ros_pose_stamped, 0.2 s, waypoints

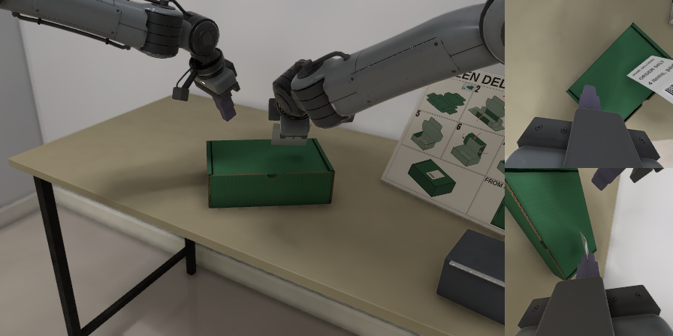R 332 79 182, 54 59 -60, 40 45 80, 0. L 304 239 166, 46 11 -88, -1 -99 -13, 0. Base. Camera -300 -517 522, 60 66 -45, 75 -66 2
right_pose: {position: {x: 0.3323, y: 0.0790, z: 0.1818}, orientation: {x: 0.319, y: 0.836, z: 0.416, w: 0.162}}
right_gripper: {position: 0.0000}
left_pose: {position: {x: 0.3037, y: 0.2393, z: 0.1664}, orientation: {x: -0.970, y: 0.021, z: -0.234, w: 0.059}}
left_gripper: {position: 0.0000}
base: {forward: 0.0000, left: 0.0000, turn_left: 0.000}

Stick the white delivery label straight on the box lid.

right_pose: {position: {x: 0.3381, y: 0.1324, z: 0.1778}, orientation: {x: 0.283, y: 0.849, z: 0.423, w: 0.143}}
left_pose: {position: {x: 0.3038, y: 0.2392, z: 0.1664}, orientation: {x: -0.970, y: 0.021, z: -0.234, w: 0.059}}
left_gripper: {position: 0.0012}
